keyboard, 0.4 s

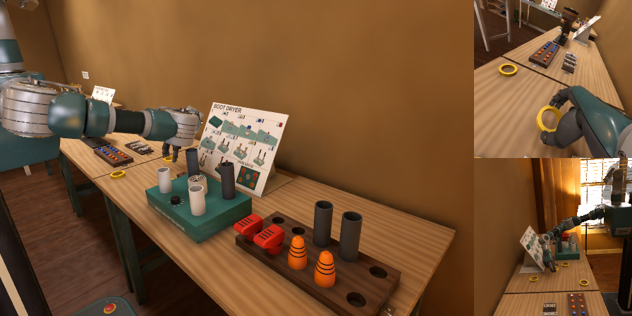R -314 440 1131, -22 96 -19, -65 0 76, 52, tips 15 12 124, 24 79 125, 6 79 125, -10 40 63, -21 39 57. Base. Camera 498, -2 37 93, 100 5 0

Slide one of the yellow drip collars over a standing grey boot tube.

> d42 r56 s67 k1 e4 j1 x15 thumb 0 3 -1 index 0 -2 0 middle 1 -3 0 ring 0 0 -4 little -1 1 -2
